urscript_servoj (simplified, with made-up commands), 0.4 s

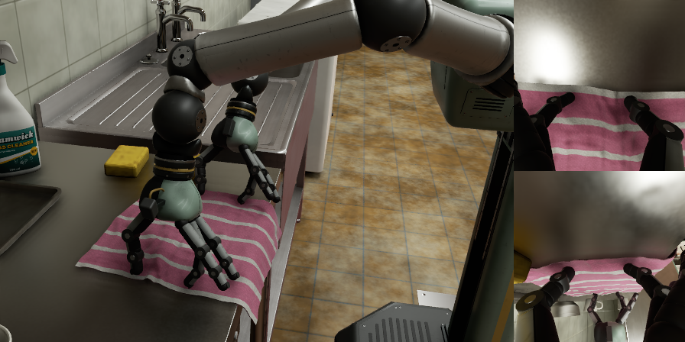R joints 103 -22 -118 56 -29 21 18, 556 344 22, 11 58 -81, -98 18 -1, 68, tips 0 -44 145, 23 102 129, 0 42 146, -23 101 131. L joints -59 135 29 65 -65 18 -84, 593 606 22, 5 29 -95, 99 -17 0, 69, tips 0 44 145, 23 -103 129, 0 -42 146, -23 -102 129. Torso joints 667. Camera 380 1247 529, 11 -89 -45, -99 -14 4
right: servoj([1.7953, -0.3886, -2.0652, 0.9806, -0.5054, 0.3710, 0.3168])
right: rq_move(117)
right: set_thumb([0.000, -0.044, 0.145])
right: set_index([0.023, 0.102, 0.129])
right: set_middle([0.000, 0.042, 0.146])
right: set_ring([-0.023, 0.101, 0.131])
left: servoj([-1.0347, 2.3544, 0.5015, 1.1283, -1.1416, 0.3121, -1.4684])
left: rq_move(116)
left: set_thumb([0.000, 0.044, 0.145])
left: set_index([0.023, -0.103, 0.129])
left: set_middle([0.000, -0.042, 0.146])
left: set_ring([-0.023, -0.102, 0.129])
set_torso([0.667])

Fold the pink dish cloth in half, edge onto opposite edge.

right: servoj([1.7814, -0.4006, -2.0732, 0.9562, -0.5068, 0.3845, 0.3133])
right: rq_move(148)
right: set_thumb([0.000, -0.039, 0.145])
right: set_middle([0.000, 0.037, 0.146])
right: set_ring([-0.023, 0.103, 0.128])
left: servoj([-1.0475, 2.3565, 0.4994, 1.1183, -1.1345, 0.3220, -1.4711])
left: rq_move(147)
left: set_thumb([0.000, 0.039, 0.145])
left: set_index([0.023, -0.104, 0.129])
left: set_middle([0.000, -0.037, 0.147])
set_torso([0.665])
